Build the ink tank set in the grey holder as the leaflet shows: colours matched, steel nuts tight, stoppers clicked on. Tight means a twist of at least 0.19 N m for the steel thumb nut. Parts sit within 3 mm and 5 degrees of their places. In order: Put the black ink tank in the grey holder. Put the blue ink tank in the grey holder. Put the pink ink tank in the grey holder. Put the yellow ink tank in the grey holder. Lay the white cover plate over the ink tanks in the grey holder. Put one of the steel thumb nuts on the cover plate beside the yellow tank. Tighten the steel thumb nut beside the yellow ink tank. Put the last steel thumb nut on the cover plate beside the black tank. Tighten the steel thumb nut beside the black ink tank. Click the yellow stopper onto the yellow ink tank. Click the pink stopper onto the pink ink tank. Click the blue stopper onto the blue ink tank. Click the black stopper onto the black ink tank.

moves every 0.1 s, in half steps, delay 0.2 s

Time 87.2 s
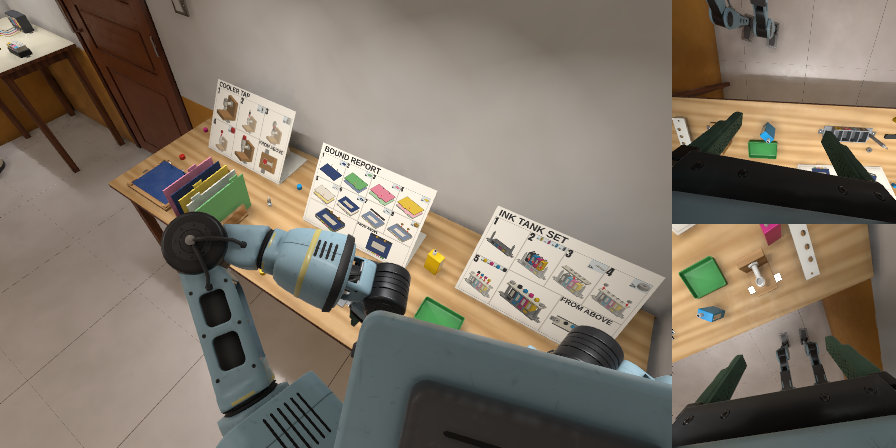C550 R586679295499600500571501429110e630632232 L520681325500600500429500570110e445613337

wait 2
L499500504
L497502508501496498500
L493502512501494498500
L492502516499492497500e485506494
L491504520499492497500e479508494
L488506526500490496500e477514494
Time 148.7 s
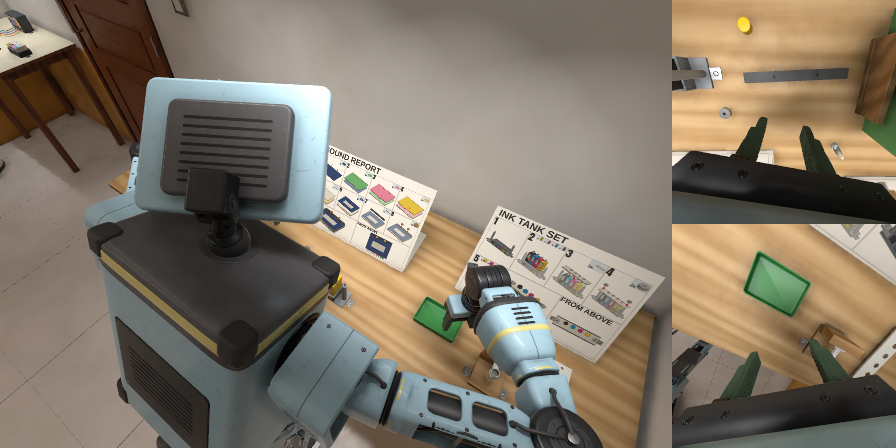C550 R581715346499600500600501506068e579650271 L444730451500600500434500575046e368664448

R606516439498532499500
R605526441498534499500
R603538440501534498500
R601548441501534498504
R600554443499534497500
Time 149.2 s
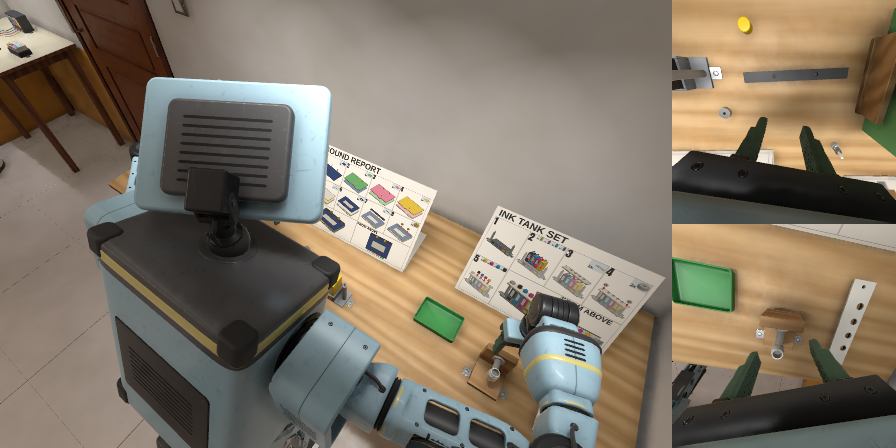C550 R612721328499600500596501472068e575651262 L444730451500600500434500575046e368664448

R594556447499532497500
R585552455499528497500e514508537
R570542462501524498500e517510540
R552528474501516498500e511506534
R532520484499510497503e505508521
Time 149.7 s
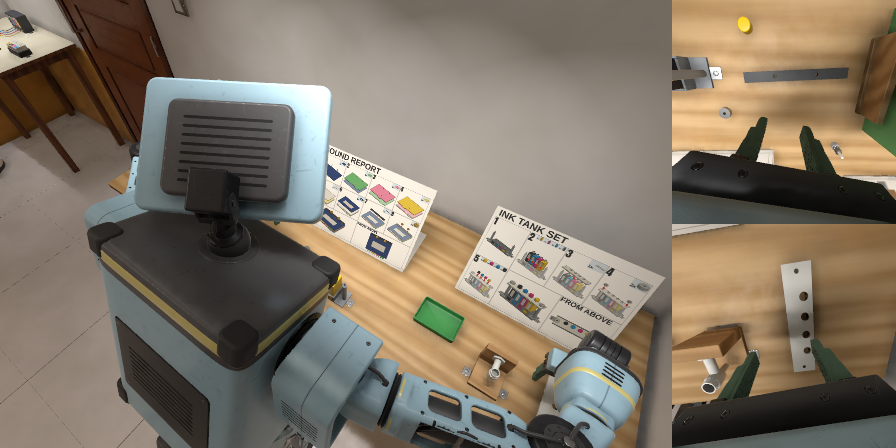C550 R636734314499600500585501447072e578654270 L444730451500600500434500575046e368664448

R515508495
R503504499500502500495
R501498503500500500500
R499500502
hold
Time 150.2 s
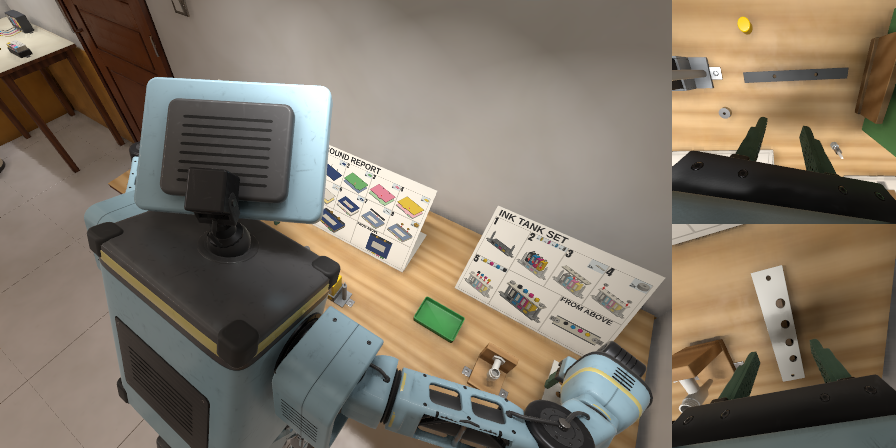C550 R640737312499600500582501442070e579655273 L444730451500600500434500575046e368664448

hold
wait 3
R501516503500500500497
R502534505501500498505
R502542505
R503540503
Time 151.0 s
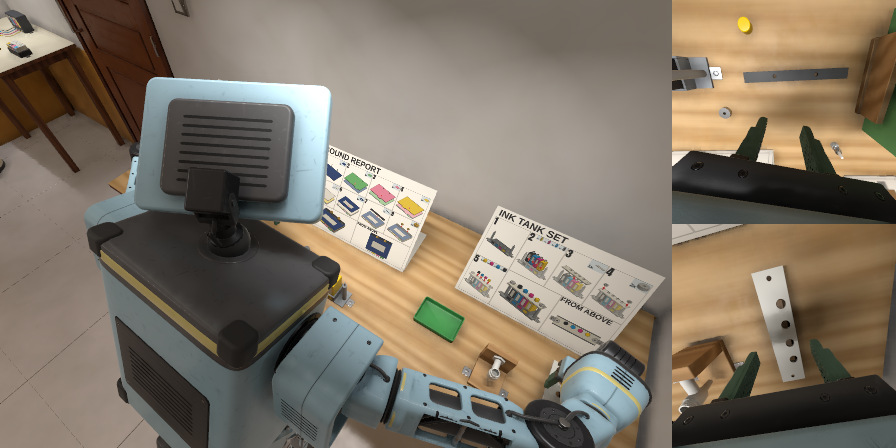C550 R640738312500600500582500443068e579656274 L444730451500600500434500575046e368664448

R501538503
R500536500500502500497
R500532500500502500507
R500526500
R500516500
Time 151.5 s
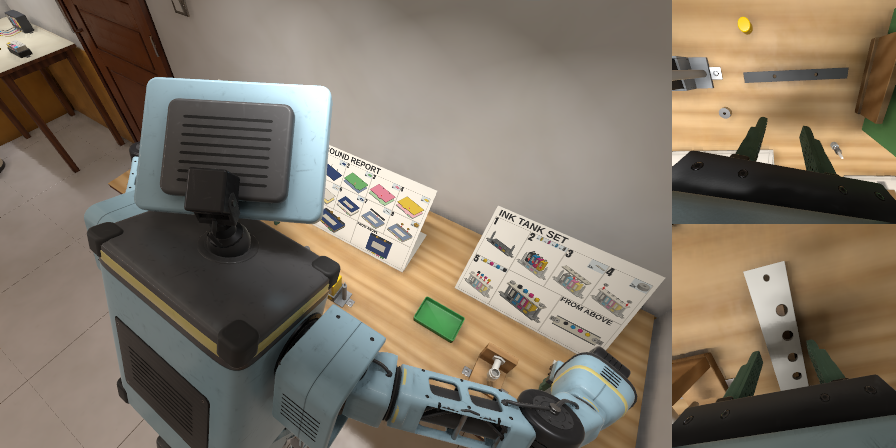C550 R641749313500600500582500442062e580660279 L444730451500600500434500575046e368664448

hold
R500500500
R500498500500500500468
hold
hold
